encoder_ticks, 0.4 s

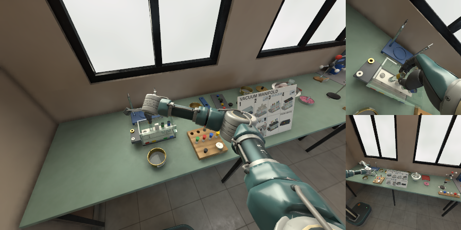R joints 67 25 -78 88 38 -71 61, 630 8 164, 0 1 -100, 100 9 0, 11, tips 14 33 124, 23 60 125, 6 60 125, -10 43 56, -22 42 51. Torso joints 780. Base. Head -12 46. Camera 134 -19 702, 68 -14 -72, -21 -98 0
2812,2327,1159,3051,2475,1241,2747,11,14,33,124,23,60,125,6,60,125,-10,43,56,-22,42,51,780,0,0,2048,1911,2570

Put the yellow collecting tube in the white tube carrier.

2783,2319,1132,3019,2444,1289,2763,0,16,48,119,22,52,122,6,52,122,-10,43,56,-22,42,51,779,0,0,2048,1911,2570
